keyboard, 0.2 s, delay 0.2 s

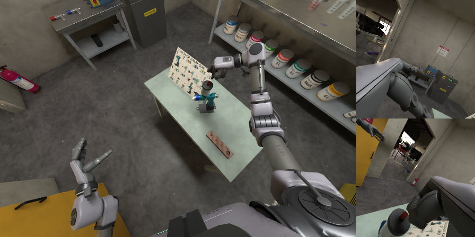R 188 549 469, -34 94 0, -93 -34 17, 0, tips 30 46 86, 20 37 120, 5 43 75, -11 39 70, -27 38 61. L -341 506 69, 25 36 90, 91 22 -34, 96, tips 15 12 123, 26 -105 124, 5 -106 125, -16 -106 122, -40 -102 103. Base. Head -18 69. Camera 958, 0 93 36, 100 0 0

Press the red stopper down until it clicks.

R> f14 thumb 1 -1 -1
